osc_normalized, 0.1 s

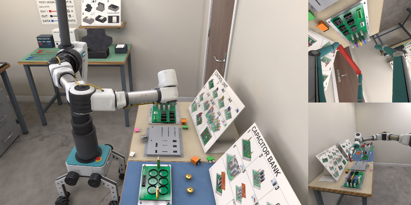R 589 -119 192, -6 78 -63, -62 47 63, 136, tips 0 -80 200, 55 32 202, -68 42 200. Base. Camera 651 -1263 799, -10 86 -51, 99 10 -2

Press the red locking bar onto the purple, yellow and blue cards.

[-0.014, 0.074, 0.002, 0.055, 0.134, -0.089, -0.38, 0.000, -0.006, 0.000, 0.010, 0.010, 0.000, -0.020, 0.005, -0.004, 0.000, 0.000, 0.000]
